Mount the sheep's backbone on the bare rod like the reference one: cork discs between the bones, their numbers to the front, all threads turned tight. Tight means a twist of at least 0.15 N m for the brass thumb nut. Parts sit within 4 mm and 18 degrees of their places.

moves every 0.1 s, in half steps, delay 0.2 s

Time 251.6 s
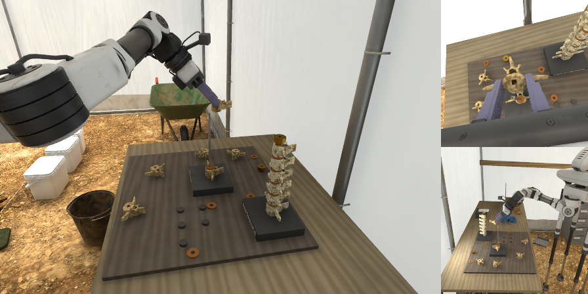C527 R496558430563577512520500402034e441529335

R474506513
R479506510
R488508506
R496510501
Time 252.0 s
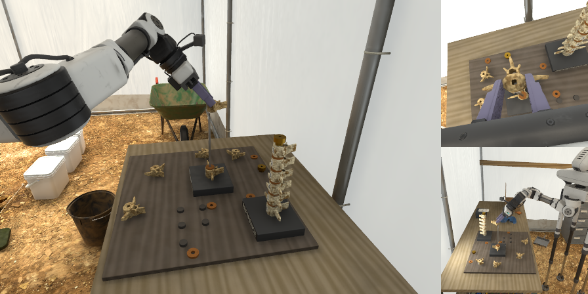C527 R492559432563577512519500402034e441529336

R500514500
R500516500
R500520500
R500524500
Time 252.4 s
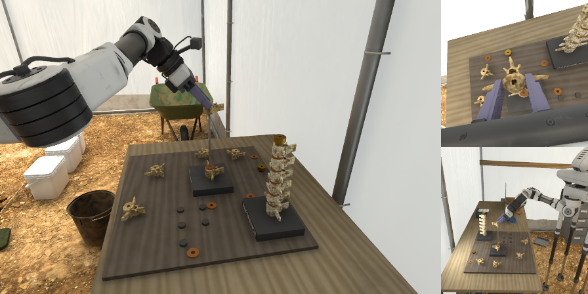C527 R491561432563577512519500402034e441530336

R500528500
R500534500
R500550500
R500564500
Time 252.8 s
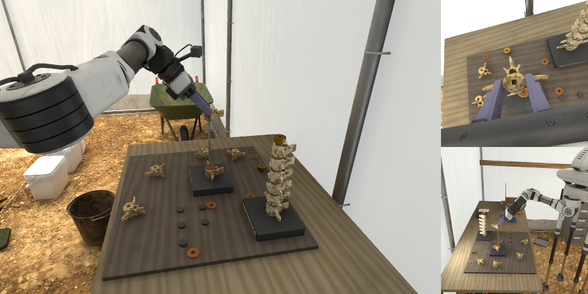C527 R491566433563577512519500402034e442532336

R500572500
R500572502
R500572500
R500572502
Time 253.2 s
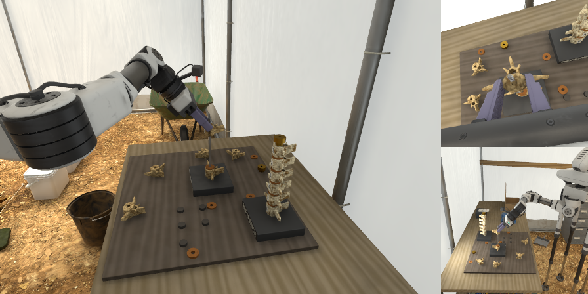C527 R491581432563577512519500402034e442541335

R500572500
R500570502
R500556502e500524500
R500540502e500514500
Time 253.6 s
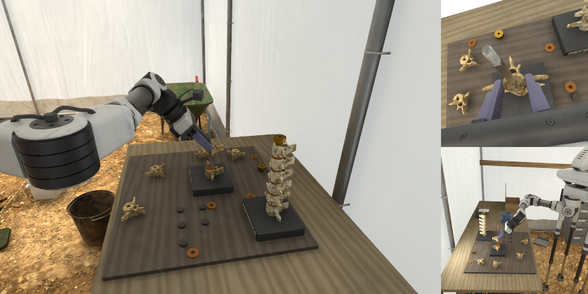C527 R491594432563577512519500402034e443547335

R500524502
R500516502
hold
hold
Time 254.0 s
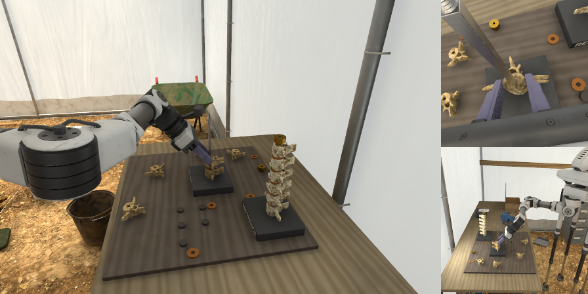C527 R491604432563577512519500402034e443551335

R500504500500500502511
hold
hold
hold
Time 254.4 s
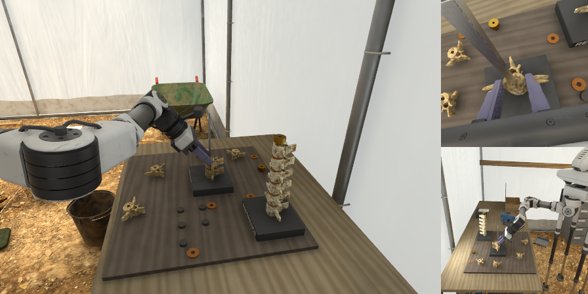C527 R491604432563577512519500402035e443551335

hold
hold
R489494495
R476484490500500500500
R470480479
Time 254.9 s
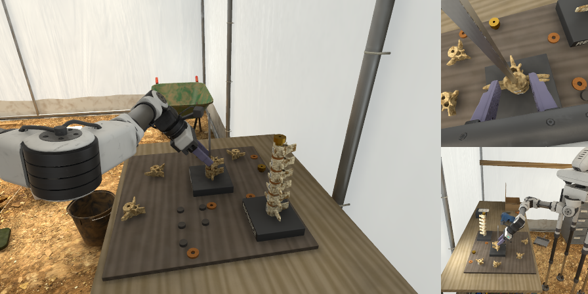C527 R490604433563577512519500402044e443551335

R472486463500500500494
R488504436
R503522417
R513532411498496508500
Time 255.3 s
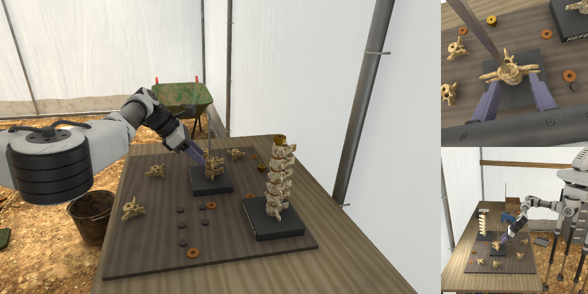C527 R485601428563577512519500402045e441550330

R514536415496492518500
R521538427495492519500
R526538442496494516500e476498470
R525532463e487502485
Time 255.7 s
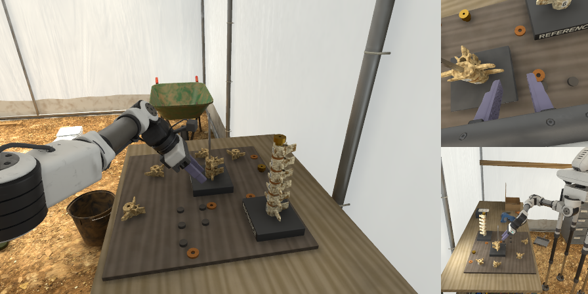C527 R487607410558581513522500402039e432551314

R521524480e495506495
R510514492
hold
R500500500
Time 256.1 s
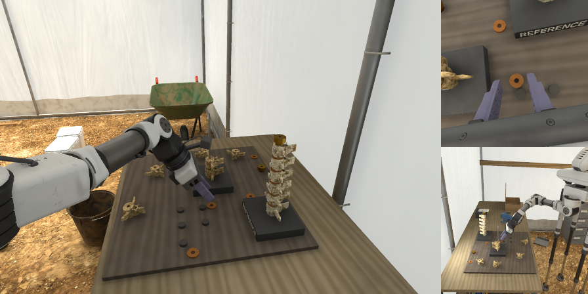C527 R492614401552585513524500403039e428552310

hold
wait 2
R503508503
R507518504
R509530506500500502500
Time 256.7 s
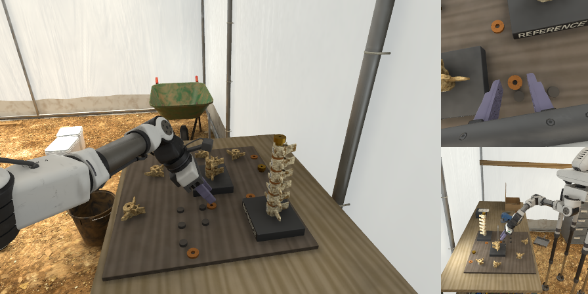C527 R492615401552585513524500403039e428552310

R508536508
R505530505
R502520500
hold
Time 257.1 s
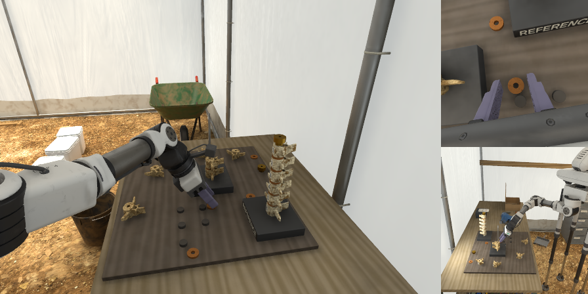C527 R494621402551585513524500403039e429556312

R500504500
hold
R500500500
R500500500500500500461
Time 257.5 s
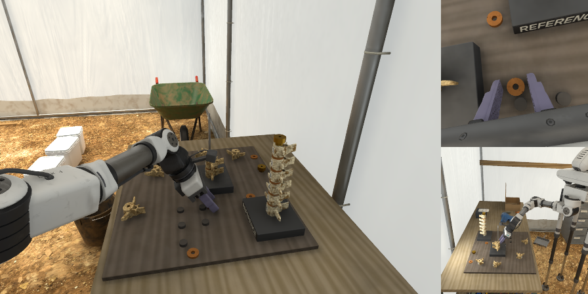C527 R494623402551585513524500403039e429556312

hold
hold
hold
hold
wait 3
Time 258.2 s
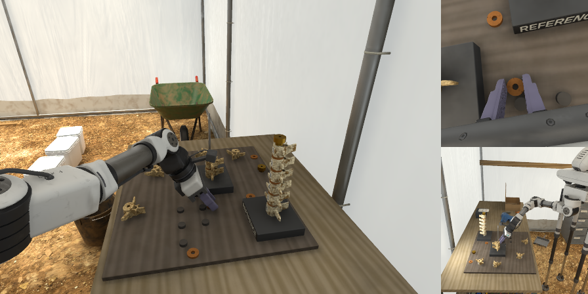C527 R494623402551585513524500403025e429557312

R500478500
R500450502
R494420507500498500500
R491402514500496500500
R487392520500492500500
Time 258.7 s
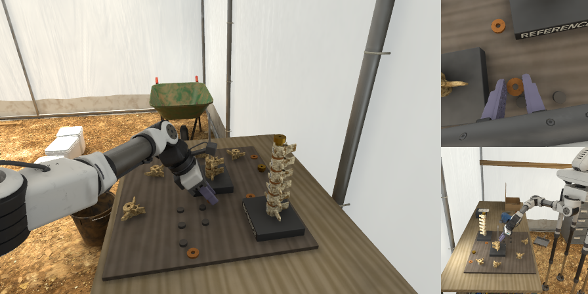C527 R494613403551585513525500403025e430551312

R486390525500486500500
R486392534500484500500
R485396538500484500500
R484398543500486500500
